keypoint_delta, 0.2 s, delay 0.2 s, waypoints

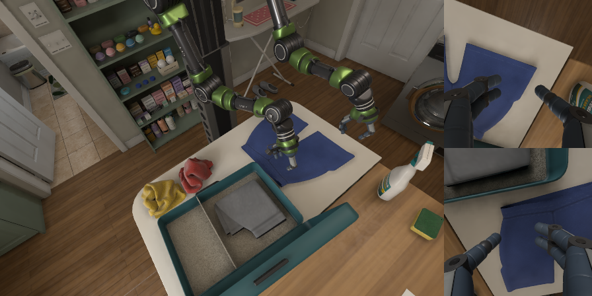R 152 753 456, 0 100 1, -43 0 90, 50, tips 0 -34 145, 12 33 147, -12 33 147. L 457 751 570, 0 100 0, 76 0 -65, 50, tips 0 34 145, 12 -33 147, -12 -33 147. Base. Camera 895, -11 81 58, 99 13 0

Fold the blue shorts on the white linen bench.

R500518500501499495497499503t500500500i500500500m500500500 L500519500496500503503500497t500499500i500500500m500500500
